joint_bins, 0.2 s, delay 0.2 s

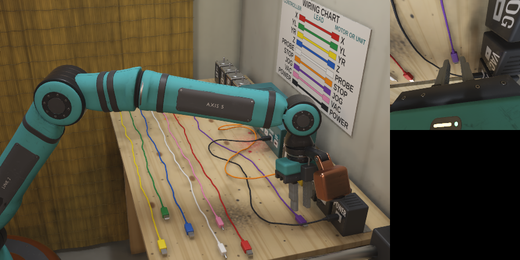R joints 16 30 67 -11 78 65, 925 -281 888, 4 -20 -98, 98 20 0, 24. Camera 518 -1137 1587, 15 87 -48, 99 -17 0

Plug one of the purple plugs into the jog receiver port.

128 128 130 128 126 128 55
